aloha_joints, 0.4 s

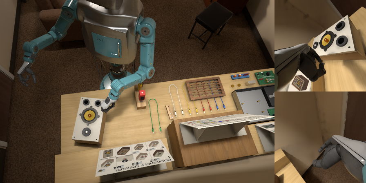R joints 3 33 18 116 37 -63 63, 498 -391 1127, 55 54 -64, 70 -71 0, 20, tips 15 22 124, 16 71 125, 6 43 74. L joints 25 13 -25 107 16 -82 -12, 493 132 1023, 15 20 -97, -79 61 0, 0, tips 18 -35 106, 19 -54 107, 7 -44 67. Torso joints 459. Base. Camera 805 370 2238, -38 -7 -92, -28 96 4
[0.433, 0.226, -0.444, 1.868, 0.272, -1.438, -0.203, 0.00, 0.018, -0.035, 0.106, 0.019, -0.054, 0.107, 0.007, -0.044, 0.067, 0.051, 0.568, 0.321, 2.030, 0.644, -1.103, 1.098, 0.21, 0.015, 0.022, 0.124, 0.016, 0.071, 0.125, 0.006, 0.043, 0.074, 0.459, 0.000, 0.000, 0.000]

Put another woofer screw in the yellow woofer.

[0.697, 0.098, -0.741, 1.539, 0.216, -1.341, 0.058, 0.00, 0.018, -0.039, 0.104, 0.019, -0.050, 0.105, 0.007, -0.044, 0.065, 0.050, 0.568, 0.323, 2.029, 0.648, -1.101, 1.096, 0.21, 0.015, 0.022, 0.124, 0.016, 0.071, 0.125, 0.006, 0.043, 0.074, 0.459, 0.000, 0.000, 0.000]
